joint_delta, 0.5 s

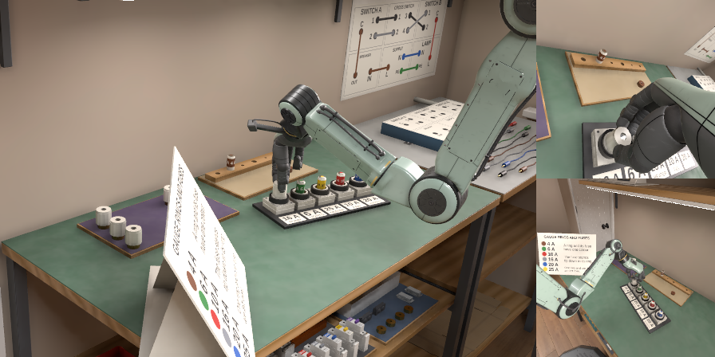R joints -3 10 107 -33 -96 53, 586 -76 84, 0 0 -100, 50 -87 0, 24, tips 17 34 148, 31 78 149, 8 77 149, -13 48 77. Torso joints 724. Base. Camera -129 1282 723, 45 -81 -38, -86 -51 8

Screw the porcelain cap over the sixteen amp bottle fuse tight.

R473573396425361739482t507526492i498488497m500488495r500501494 B500500500
